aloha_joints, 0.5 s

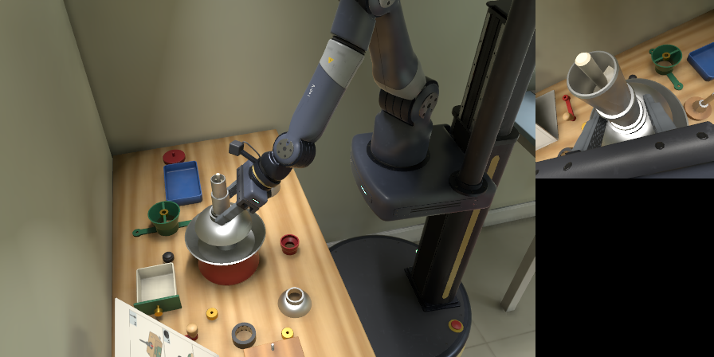R joints -30 36 107 -97 25 -55, 538 172 187, 72 -7 -69, -10 -100 0, 54. Torso joints 524. Camera 533 939 942, -10 -74 -66, -99 15 -3
[-0.530, 0.635, 1.867, -1.699, 0.439, -0.962, 0.49, 0.524]

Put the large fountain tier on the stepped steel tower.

[-0.530, 0.727, 1.868, -1.889, 0.460, -0.751, 0.41, 0.524]
